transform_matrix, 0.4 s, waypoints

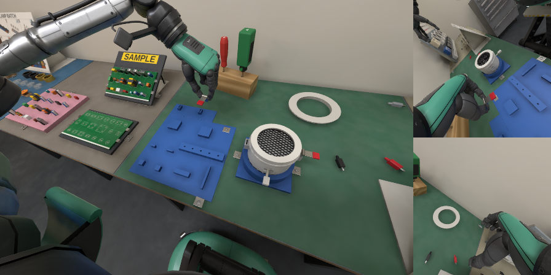R 538 -276 1101, 0 0 -100, 100 0 0, 82, tips 15 -1 125, 21 95 126, 4 95 125, -12 95 122, -27 92 108. L 481 179 935, 8 0 -100, 8 100 1, 4, tips 15 -33 124, 16 -59 126, 7 -45 64, -10 -42 57, -22 -41 51. Base. Head 22 40. Camera 184 32 1181, 53 29 -79, 36 -93 -9
right matrix: -0.003 1.000 0.001 0.538 1.000 0.003 0.001 -0.276 0.001 0.001 -1.000 1.101; gripper: 0.082; thumb: 0.015 -0.001 0.125; index: 0.021 0.095 0.126; middle: 0.004 0.095 0.125; ring: -0.012 0.095 0.122; little: -0.027 0.092 0.108
left matrix: -0.993 0.082 0.085 0.481 0.083 0.997 0.000 0.179 -0.085 0.007 -0.996 0.935; gripper: 0.004; thumb: 0.015 -0.033 0.124; index: 0.016 -0.059 0.126; middle: 0.007 -0.045 0.064; ring: -0.010 -0.042 0.057; little: -0.022 -0.041 0.051
base: 0.000 0.000 0.000
head: 0.386 0.690

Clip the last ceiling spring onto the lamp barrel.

right middle: 0.004 0.095 0.126; little: -0.028 0.096 0.106
left matrix: -0.835 0.545 0.075 0.459 0.544 0.838 -0.034 0.134 -0.081 0.012 -0.997 0.938; gripper: 0.000; thumb: 0.016 -0.043 0.122; index: 0.017 -0.050 0.123; middle: 0.007 -0.044 0.064; ring: -0.011 -0.042 0.057; little: -0.021 -0.041 0.051
